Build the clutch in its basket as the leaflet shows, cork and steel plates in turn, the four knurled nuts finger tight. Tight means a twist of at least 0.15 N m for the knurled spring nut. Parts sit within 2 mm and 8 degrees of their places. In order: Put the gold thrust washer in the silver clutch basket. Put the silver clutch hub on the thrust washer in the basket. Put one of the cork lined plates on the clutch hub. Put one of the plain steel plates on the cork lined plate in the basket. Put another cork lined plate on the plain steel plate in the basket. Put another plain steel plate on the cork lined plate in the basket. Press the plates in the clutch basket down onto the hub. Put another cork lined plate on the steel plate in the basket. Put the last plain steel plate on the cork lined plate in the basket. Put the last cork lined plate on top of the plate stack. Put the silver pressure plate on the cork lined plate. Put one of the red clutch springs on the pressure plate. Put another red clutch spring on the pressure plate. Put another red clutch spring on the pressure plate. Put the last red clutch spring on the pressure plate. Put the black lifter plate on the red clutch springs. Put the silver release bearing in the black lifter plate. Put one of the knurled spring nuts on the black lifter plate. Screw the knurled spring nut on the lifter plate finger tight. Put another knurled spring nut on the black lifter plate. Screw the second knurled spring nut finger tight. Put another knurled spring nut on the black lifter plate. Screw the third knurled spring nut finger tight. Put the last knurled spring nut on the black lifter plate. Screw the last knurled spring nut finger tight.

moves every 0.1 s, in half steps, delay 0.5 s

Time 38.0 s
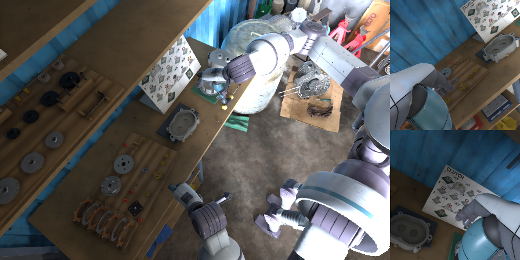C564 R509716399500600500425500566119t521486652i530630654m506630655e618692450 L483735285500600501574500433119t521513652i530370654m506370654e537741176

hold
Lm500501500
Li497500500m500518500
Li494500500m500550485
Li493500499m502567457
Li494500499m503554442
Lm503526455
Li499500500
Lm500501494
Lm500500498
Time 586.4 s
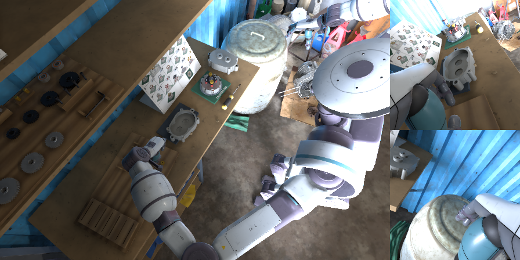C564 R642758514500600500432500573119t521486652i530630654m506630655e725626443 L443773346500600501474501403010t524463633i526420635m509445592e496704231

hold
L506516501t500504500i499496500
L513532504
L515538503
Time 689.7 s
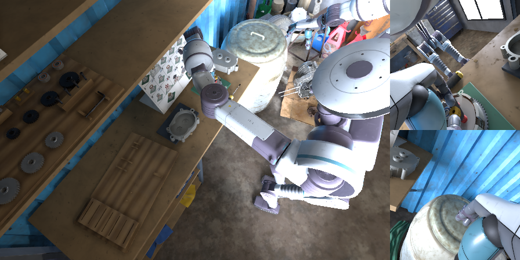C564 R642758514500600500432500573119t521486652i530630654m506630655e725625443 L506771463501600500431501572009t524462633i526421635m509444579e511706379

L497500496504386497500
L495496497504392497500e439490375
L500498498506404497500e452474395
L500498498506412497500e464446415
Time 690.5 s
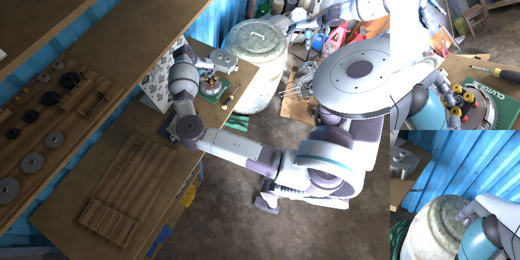C564 R642758514500600500432500573119t521486652i530630654m506630655e725625443 L505771463499600498411498454008t524462633i526422635m509445593e486708343

L500500498502444500500
L502498498500446502500e507444503
L502500498500448502500e499496496
L502502498500444502500e492542491
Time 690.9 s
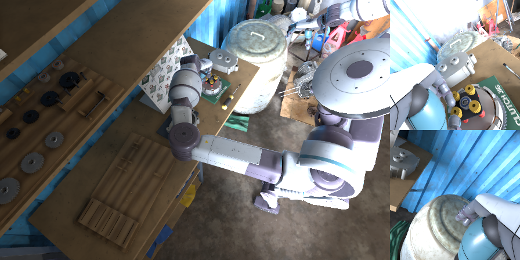C564 R642758514500600500432500573119t521486652i530630654m506630655e725626443 L504771463500600499457499410008t524462633i526422635m509445593e481696330

L499504496500434502500e491580494
L498500498500422502500e497600507
L498498498500410502500e510580535
L502498500498400502500
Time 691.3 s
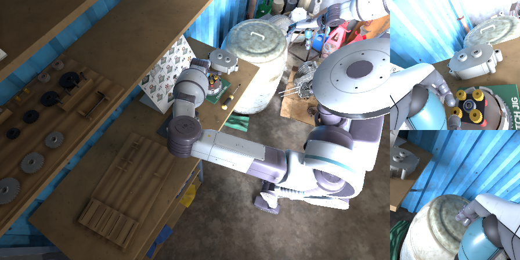C564 R642758514500600500432500573119t521486652i530630654m506630655e725626443 L504771462501600500496500400008t524462633i526422635m509445593e482681329

L506498501499394504500e532514588
L506502499497390505500
L506500499497388505500e548500609
L504502499496388503500e555496610
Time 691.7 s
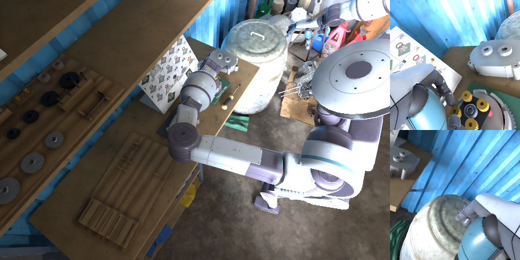C564 R642757514500600500432500573119t521486652i530630654m506630655e724625443 L504771462501600500542500409008t524462633i526422635m509445593e481695328

L504500501494396503500e557498601
L506504501494416501500
L506506501494444503500e537502556
L502506500496472503500
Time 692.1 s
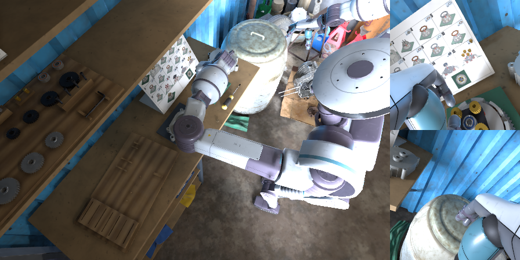C564 R642758514500600500432500573119t521486652i530630654m506630655e725626443 L505771461501600501592499461008t524462633i526422635m509445593e486702343

hold
hold
hold
Lt500497500i500503500
